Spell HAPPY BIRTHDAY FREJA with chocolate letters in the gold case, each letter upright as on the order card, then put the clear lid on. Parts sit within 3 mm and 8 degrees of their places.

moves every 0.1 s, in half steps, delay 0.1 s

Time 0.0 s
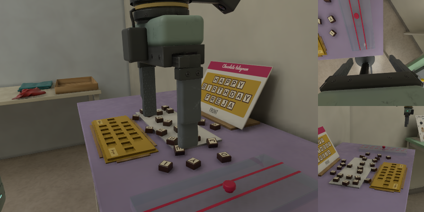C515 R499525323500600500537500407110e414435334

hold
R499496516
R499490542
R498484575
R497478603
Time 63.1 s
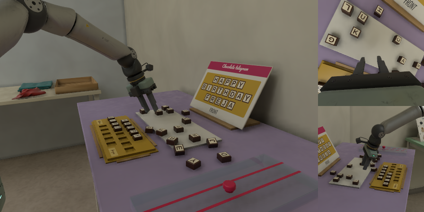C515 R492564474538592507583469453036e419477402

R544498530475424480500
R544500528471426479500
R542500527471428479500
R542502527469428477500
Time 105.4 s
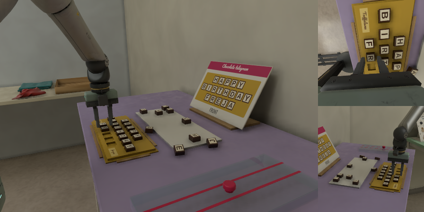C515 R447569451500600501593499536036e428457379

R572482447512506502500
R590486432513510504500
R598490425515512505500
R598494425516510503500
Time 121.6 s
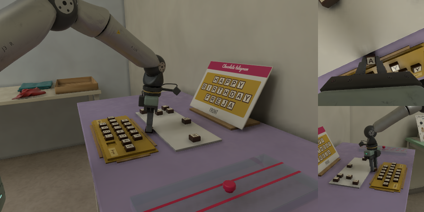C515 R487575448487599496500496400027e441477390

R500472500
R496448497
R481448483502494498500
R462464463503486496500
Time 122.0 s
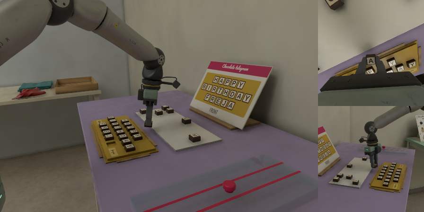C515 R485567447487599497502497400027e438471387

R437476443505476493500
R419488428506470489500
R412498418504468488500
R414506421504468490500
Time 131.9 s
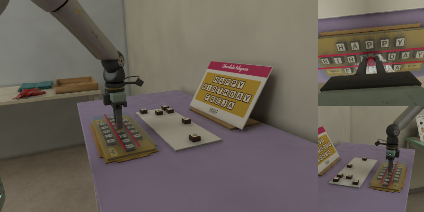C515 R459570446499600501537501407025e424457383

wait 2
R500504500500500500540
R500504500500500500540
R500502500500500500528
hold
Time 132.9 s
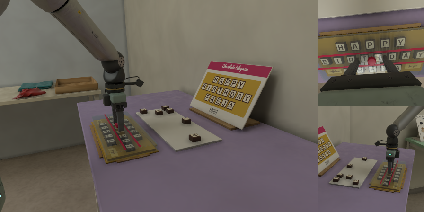C515 R459569446499600500537501407070e423457383

R500434500
R500408500
R500392500
R500388500
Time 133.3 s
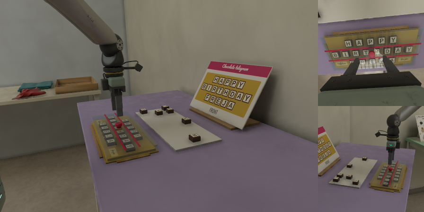C515 R459550446499600501537501407070e420451376

R500400500
R500424500
R500454500
R500482500
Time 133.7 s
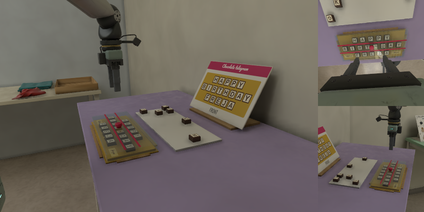C515 R459533446499600501537501407070e417447371

hold
hold
hold
hold
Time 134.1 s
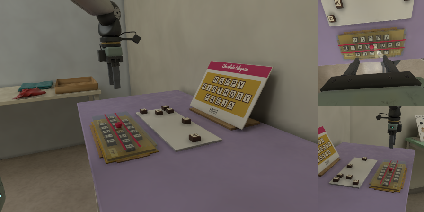C515 R459533446499600500537501407070e417447371

hold
hold
hold
hold
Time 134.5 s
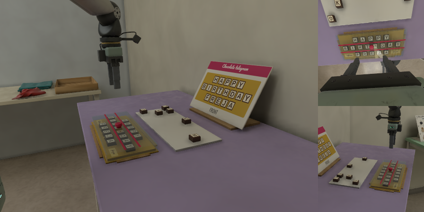C515 R459533446499600500537501407070e417447371

done
